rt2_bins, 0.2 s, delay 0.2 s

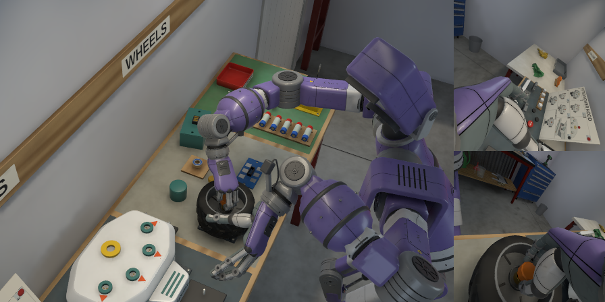R 482 77 967, 0 0 -100, -50 86 0, 30, tips 14 23 124, 24 68 125, 5 67 126, -10 43 56. L 456 441 1249, 86 14 -49, 31 -91 28, 96, tips 15 12 123, 21 -106 124, 4 -106 125, -13 -107 122. Base. Camera 369 1076 2149, 9 -71 -70, -98 -19 7

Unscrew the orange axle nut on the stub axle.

0 128 128 128 129 127 59 160 128 127 128 128 129 128 128 130 127 128 128 128 128 128 128 128 128 128 0 128 128 128 128 128 128 128 128 128 128 128 128 128 128 128
